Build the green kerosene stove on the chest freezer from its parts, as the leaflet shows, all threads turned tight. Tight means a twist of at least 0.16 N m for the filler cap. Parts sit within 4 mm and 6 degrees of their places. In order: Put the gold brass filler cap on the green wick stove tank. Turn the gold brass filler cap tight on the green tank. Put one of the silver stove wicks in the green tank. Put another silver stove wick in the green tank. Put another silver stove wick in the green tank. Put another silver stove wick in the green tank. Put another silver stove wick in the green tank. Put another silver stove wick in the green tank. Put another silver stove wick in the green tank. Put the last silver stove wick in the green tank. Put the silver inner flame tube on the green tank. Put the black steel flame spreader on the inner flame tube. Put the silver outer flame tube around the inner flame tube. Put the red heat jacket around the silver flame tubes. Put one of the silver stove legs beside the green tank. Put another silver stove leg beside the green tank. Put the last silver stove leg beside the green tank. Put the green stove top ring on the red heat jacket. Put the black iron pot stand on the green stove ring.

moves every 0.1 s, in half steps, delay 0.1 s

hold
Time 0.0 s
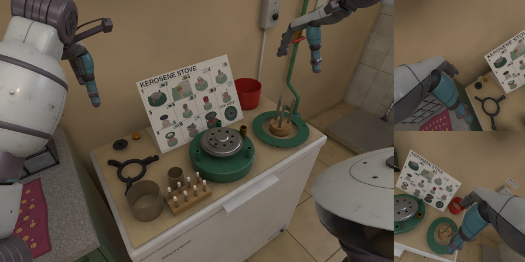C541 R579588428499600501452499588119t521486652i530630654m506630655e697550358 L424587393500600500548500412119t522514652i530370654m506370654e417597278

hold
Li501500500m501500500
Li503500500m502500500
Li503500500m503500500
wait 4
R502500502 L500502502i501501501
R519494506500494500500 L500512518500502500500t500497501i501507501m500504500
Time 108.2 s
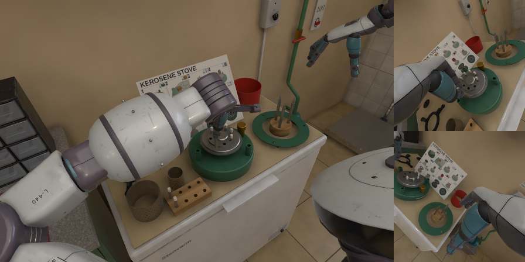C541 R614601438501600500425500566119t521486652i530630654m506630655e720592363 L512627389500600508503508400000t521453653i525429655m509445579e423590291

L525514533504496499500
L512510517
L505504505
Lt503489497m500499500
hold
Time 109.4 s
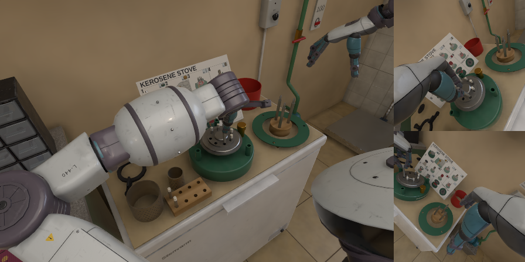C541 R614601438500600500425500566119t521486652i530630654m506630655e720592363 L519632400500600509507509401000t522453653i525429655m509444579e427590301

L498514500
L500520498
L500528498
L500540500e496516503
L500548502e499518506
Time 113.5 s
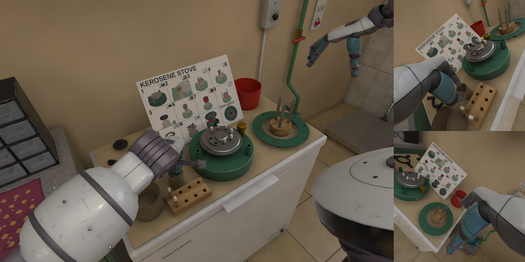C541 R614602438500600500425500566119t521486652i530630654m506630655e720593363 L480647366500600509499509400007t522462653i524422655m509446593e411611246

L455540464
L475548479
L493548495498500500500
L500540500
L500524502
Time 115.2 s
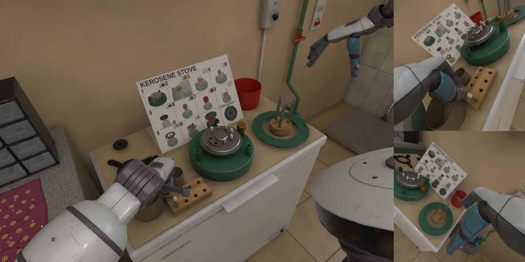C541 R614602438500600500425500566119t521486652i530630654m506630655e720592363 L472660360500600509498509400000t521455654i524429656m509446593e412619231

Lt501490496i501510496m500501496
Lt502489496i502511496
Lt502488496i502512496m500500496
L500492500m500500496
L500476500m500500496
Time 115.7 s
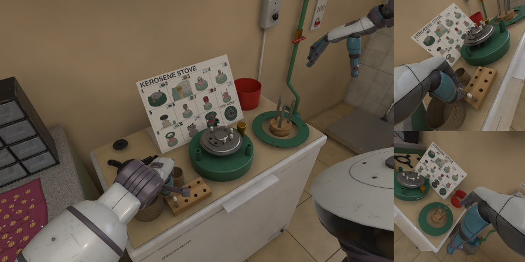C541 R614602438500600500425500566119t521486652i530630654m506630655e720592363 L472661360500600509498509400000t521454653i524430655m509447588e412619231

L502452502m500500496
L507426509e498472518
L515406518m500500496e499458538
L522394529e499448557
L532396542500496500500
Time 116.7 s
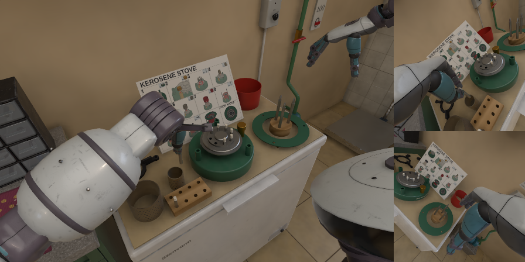C541 R614601438500600500425500566119t521486652i530630654m506630655e720592363 L484626376499600509511509401000t521454653i524430655m509445579e413599260

L573512595500458502500
L571518596502458502500e565450653
L564522586502462502500e564460633
L554522570502468502500e561470609
L539520549502476502500
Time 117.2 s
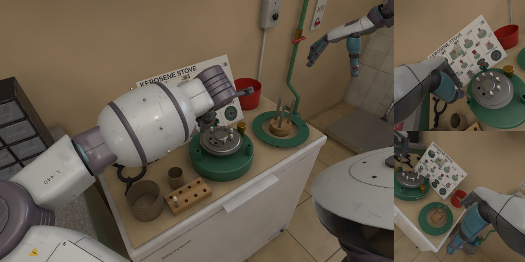C541 R614601438501600500425500566119t521486652i530630654m506630655e720592363 L501628399497600507544508411000t521454653i524430655m509445579e427585297

L525514533502484502500
L512508517
L505504507500496500500
hold
L500500500
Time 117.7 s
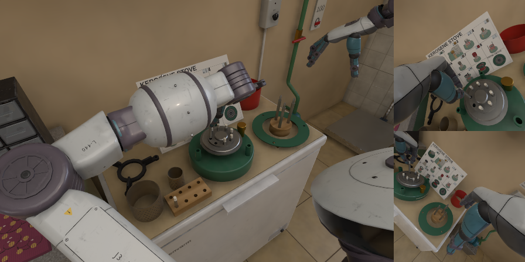C541 R614602438500600500425500566119t521486652i530630654m506630655e720592363 L508631407495600507555509417000t521454653i524430655m509445579e434583309

hold
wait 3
L498504502
L499508504
L498512502
L498514502
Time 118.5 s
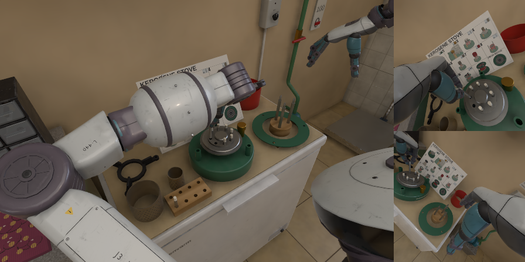C541 R614601438500600500425500566119t521486652i530630654m506630655e720592363 L507631407495600507556509417000t521454653i524430655m509445579e434583309

L500520500
L500528500
L500540500e497514504
L500548500e494516503
L500546500
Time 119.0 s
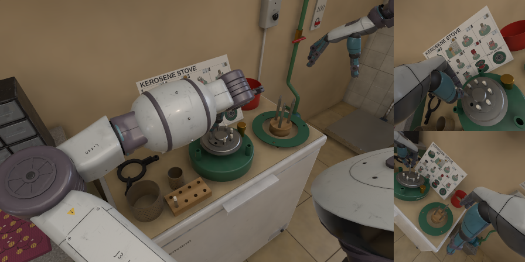C541 R614601438500600500425500566119t521486652i530630654m506630655e720592363 L507637407495600507556509417000t521454653i524430655m509445579e433586310

L500540498
L500524500
L500512500
hold
hold
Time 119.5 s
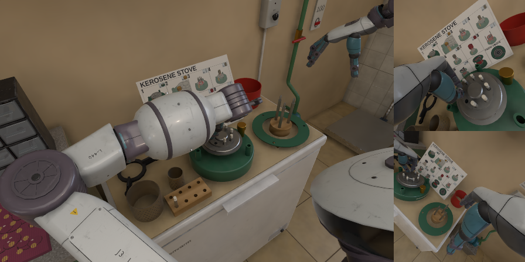C541 R614601438500600500425500566119t521486652i530630654m506630655e720592363 L507646407495600507556509417000t521454653i524430655m509445579e433590311

Lt502494498i501506498m500499500
Lt500501500i500501500m500500501
L500498500i500499500m500501500
Lm500501500
L500498500t500501500i500499500
Li500499500
Lt500505500i499495500
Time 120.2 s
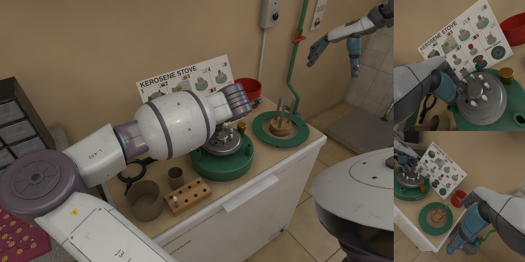C541 R614602438500600500425500566119t521486652i530630654m506630655e720592363 L507645407495600507556509417000t521456653i524428655m509446579e433590311

Lt500506500i499494500m500500502
Lt500504500m500500509
Lt501501500m500500507
L500492500
L500478500m499500503
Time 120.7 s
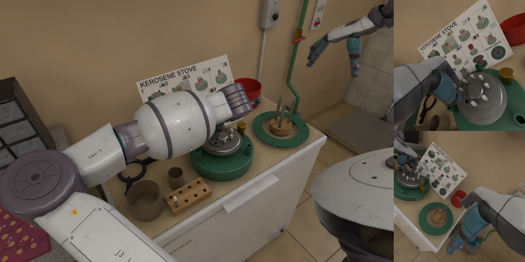C541 R614602438500600500425500566119t521486652i530630654m506630655e720592363 L507645407495600507556509417007t521462653i523422655m509446586e433590311

L494458489500506500500e495480478
L484440468500514500500m500500503e479476448
L468434444500520500500m500500503e461486418
L457444421500524500500e448500394
L450470408500526500500m500500503e444518380
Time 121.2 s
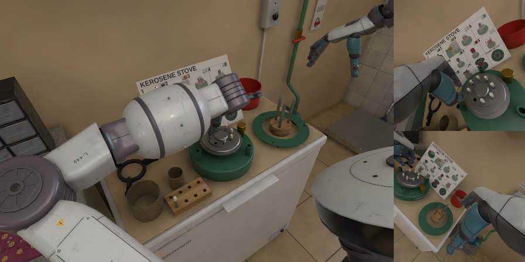C541 R614602438500600500425500566119t521486652i530630654m506630655e720592363 L504634402495600508549509413007t522461653i523422655m509446590e429586302

L447498404500524500500e443532372
L450524410498522498500e450544378
L455534421498524498500
L463536432498524498500
L465538436498524498500
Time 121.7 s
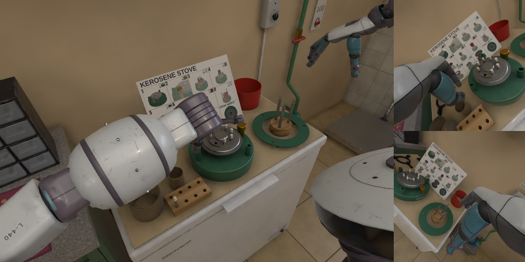C541 R614601438500600500425500566119t521486652i530630654m506630655e720593363 L493634380497600509530510405007t522461653i523422655m509446593e416594272

L468540438498522500500
L466540438500520500500
L466540440500520498500
L466540440500518498500e498542393
L468540440498518498500
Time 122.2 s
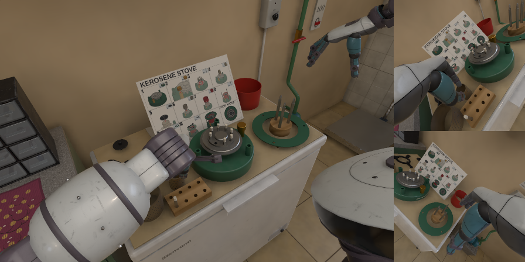C541 R614602438500600500425500566119t521486652i530630654m506630655e720593363 L485643366498600509513510401007t522461653i523422655m509446593e412607247

L468540440498518500500
L473544451500516500500
L484550474
L495548493
L500540502
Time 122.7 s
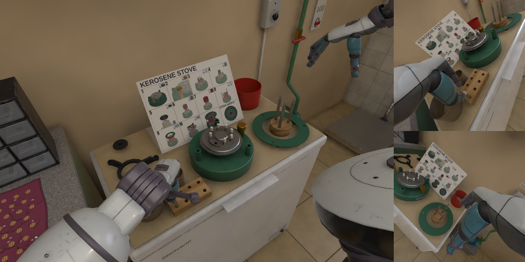C541 R614601438500600500425500566119t521486652i530630654m506630655e720593363 L478653352499600510498510400007t522461653i523422655m509446593e413617225

L500524502
L500510500
hold
hold
hold
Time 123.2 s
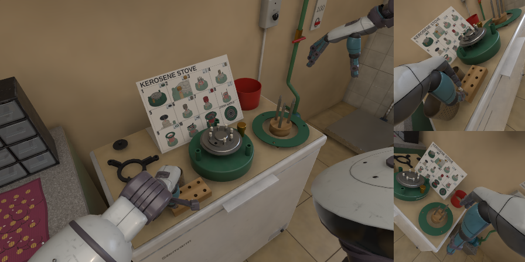C541 R614601438500600500425500566119t521486652i530630654m506630655e720592363 L477660351500600509498509400007t522461653i523422655m509446593e413619225

L500500500i501503500
L498502498t500496501i501506500
Li501506500
L500502498t500495500i501506500
L500502500t500494500i501506500
L500504500t500494500i501506500
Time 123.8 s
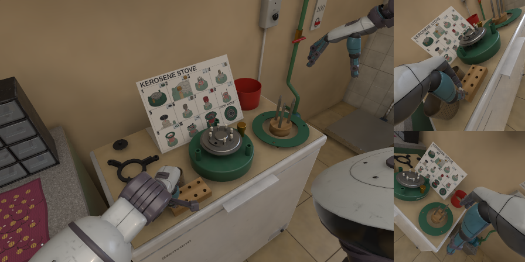C541 R614601438500600500425500566119t521486652i530630654m506630655e720592363 L477660351500600509498509400000t522458654i525428655m509446593e413619224

Lt500497499i500504499
Lt501494497i501508496m500500497
Lt501490496i501512495m500501496
Lt502488496i502512495m500501496
Lt501492498i501508498m500500496
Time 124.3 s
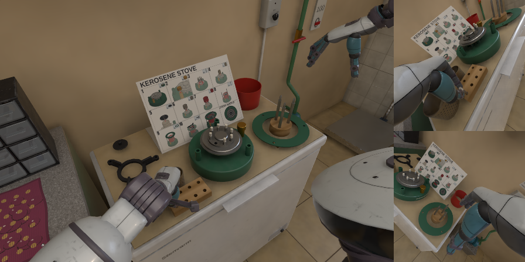C541 R614602438500600500425500566119t521486652i530630654m506630655e720592363 L477661351500600509498509400000t521456653i525431655m509446591e413619224

L500490500t501495499i501505499m500500496
L500476500m500500496
L503452504500502500500m500500496
Re500502500 L505426507e499470520
L513406519498504500500e495458539
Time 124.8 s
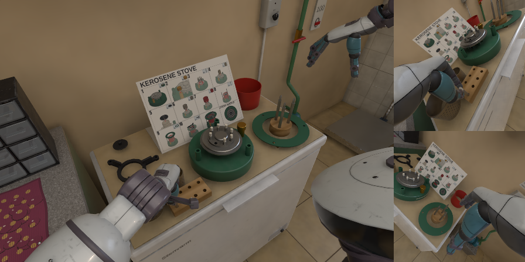C541 R614602438500600500425500566119t521486652i530630654m506630655e720592363 L477658351500600509498509400000t521456653i525431655m509447585e413618225

L522394529498506500500m500498499e493450557
L532398546498508500500m500498499e492448580
L542410561500510500500e498440595
L553432578500510500500
L560452589500508500500
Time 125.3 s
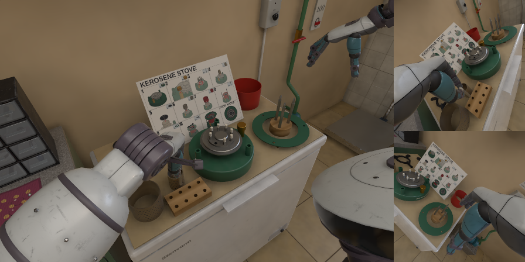C541 R614601438500600500425500566119t521486652i530630654m506630655e720592363 L483632360500600509492509401000t521456653i525431655m509445582e412606240

L565476596500508500500
L568492600500508500500t501493498i501507497m500500499e519464627
L568504600502508500500t501492498i501508497m500500498e524470618
L567510598502508500500t501491497i501509497e529474613
L560518589502506500500t501490497i501510497m500500498e527488601
